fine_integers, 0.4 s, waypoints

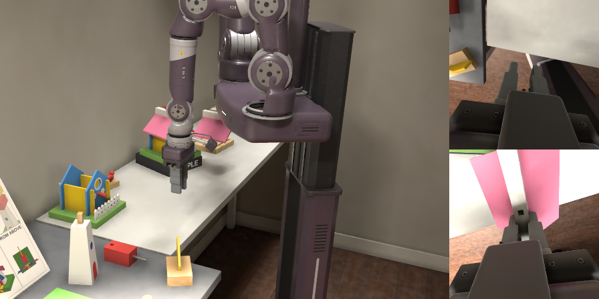R 66 -358 208, 0 -1 -100, -64 -77 1, 17. L 276 117 152, 0 0 -100, -51 -86 0, 22. Base. Camera 397 1406 734, -17 -92 -34, -98 17 4
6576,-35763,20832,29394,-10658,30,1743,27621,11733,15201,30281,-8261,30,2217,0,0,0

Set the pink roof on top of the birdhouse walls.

10163,-36008,31255,29456,-10670,77,36,26692,12759,15186,30273,-8273,-36,2217,-7,8,3
